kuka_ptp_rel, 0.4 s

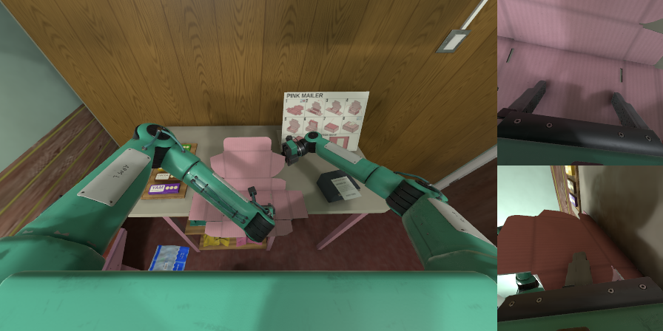R joints 55 35 -68 71 139 -76 -6, 595 -91 968, -35 90 -26, 10 -24 -97, 0. L joints 79 4 -124 116 29 -90 131, 443 -28 868, 66 2 -75, 3 -100 0, 110. Torso joints 720. Base. Head 0 50. Camera 130 -1 1506, 64 0 -77, 0 -100 0

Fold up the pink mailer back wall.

R: PTP_REL {A1 -1.06, A2 8.35, A3 -4.41, A4 18.84, A5 -9.13, A6 12.81, A7 9.10}
R: GRIP(0.2)
L: PTP_REL {A1 0.02, A2 0.04, A3 0.00, A4 -0.08, A5 0.02, A6 0.13, A7 -0.06}
L: GRIP(110.0)
SET_base({forward 0.1, left 0.1, turn_left 0.05})
